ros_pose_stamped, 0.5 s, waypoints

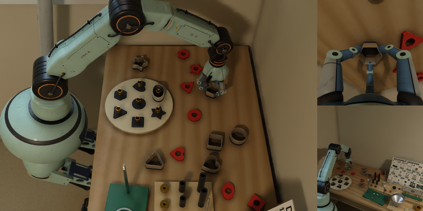R 545 86 827, 1 0 -100, -49 87 -1, 47, tips 0 -32 146, 27 15 146, -28 16 146. Base. Camera 340 -857 1987, 0 60 -80, 100 0 0
pose: {position: {x: 0.5450, y: 0.0863, z: 0.8272}, orientation: {x: -0.254, y: 0.967, z: -0.002, w: 0.004}}
gripper: {position: 0.0471}
thumb: {thumb_x: 0.0000, thumb_y: -0.0316, thumb_z: 0.1456}
index: {index_x: 0.0271, index_y: 0.0154, index_z: 0.1457}
middle: {middle_x: -0.0277, middle_y: 0.0158, middle_z: 0.1456}
base: {forward: 0.0000, left: 0.0000, turn_left: 0.000}

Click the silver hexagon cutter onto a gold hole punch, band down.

pose: {position: {x: 0.4928, y: 0.1126, z: 0.8642}, orientation: {x: -0.254, y: 0.967, z: -0.002, w: 0.004}}
gripper: {position: 0.0321}
thumb: {thumb_x: 0.0000, thumb_y: -0.0128, thumb_z: 0.1382}
index: {index_x: 0.0030, index_y: 0.0013, index_z: 0.1336}
middle: {middle_x: -0.0037, middle_y: 0.0018, middle_z: 0.1346}
